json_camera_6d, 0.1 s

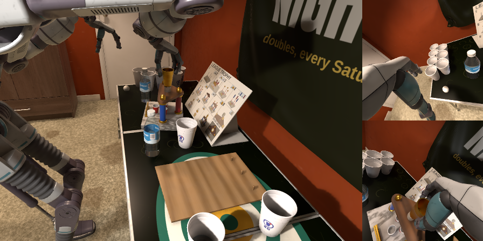R -66 -239 1091, -3 86 51, 81 -28 51, 61, tips 22 17 153, 33 99 155, 9 99 154. L -432 -434 1332, -3 84 54, -69 37 -62, 119, tips 21 14 152, 30 -130 154, 6 -130 154. Base. Camera 624, 5 -85 -52
{"right": {"position": [-0.066, -0.239, 1.091], "rotation": [-0.579, -0.433, 0.691, 0.815, -0.280, 0.508], "gripper": 0.061, "thumb": [0.022, 0.017, 0.153], "index": [0.033, 0.099, 0.155], "middle": [0.009, 0.099, 0.154]}, "left": {"position": [-0.432, -0.434, 1.332], "rotation": [0.721, 0.393, -0.571, -0.692, 0.370, -0.620], "gripper": 0.119, "thumb": [0.021, 0.014, 0.152], "index": [0.030, -0.130, 0.154], "middle": [0.006, -0.130, 0.154]}, "base": [0.000, 0.000, 0.000]}

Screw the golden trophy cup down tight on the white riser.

{"right": {"position": [-0.066, -0.239, 1.089], "rotation": [-0.872, -0.288, 0.395, 0.487, -0.444, 0.752], "gripper": 0.061, "thumb": [0.022, 0.017, 0.153], "index": [0.033, 0.099, 0.155], "middle": [0.009, 0.100, 0.154]}, "left": {"position": [-0.432, -0.434, 1.333], "rotation": [0.721, 0.394, -0.570, -0.692, 0.369, -0.621], "gripper": 0.119, "thumb": [0.021, 0.014, 0.152], "index": [0.030, -0.130, 0.154], "middle": [0.006, -0.130, 0.154]}, "base": [0.000, 0.000, 0.000]}
